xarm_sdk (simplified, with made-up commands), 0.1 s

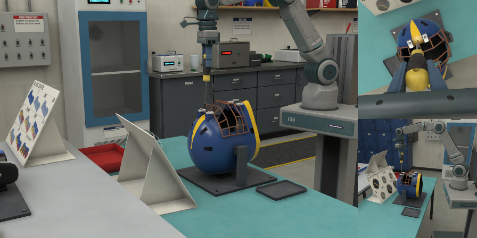R 587 -187 1204, 0 -1 -100, -51 -86 1, 31. Base. Camera 1719 821 1331, -68 -70 -22, -71 70 -1
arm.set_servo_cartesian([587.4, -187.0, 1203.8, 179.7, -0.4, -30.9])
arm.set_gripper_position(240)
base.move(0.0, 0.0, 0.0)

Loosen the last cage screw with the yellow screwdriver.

arm.set_servo_cartesian([591.3, -179.9, 1204.3, 179.8, -0.5, -58.9])
arm.set_gripper_position(166)
